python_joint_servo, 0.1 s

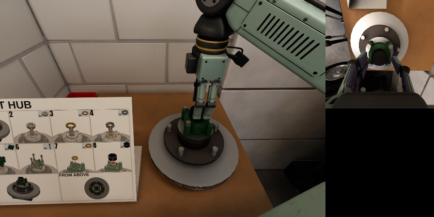R joints 75 113 -54 111 127 -111 -45, 569 -72 231, 0 0 -100, 100 9 0, 64. Torso joints 600. Base. Camera 241 5 489, 76 5 -65, 7 -100 0
arm.servo_j([1.316, 1.973, -0.951, 1.934, 2.209, -1.937, -0.787])
arm.gripper.move(0.064)
torso.move(0.600)
base.move(0.000, 0.000, 0.000)

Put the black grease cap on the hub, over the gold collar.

arm.servo_j([1.289, 2.026, -0.937, 1.897, 2.251, -1.940, -0.765])
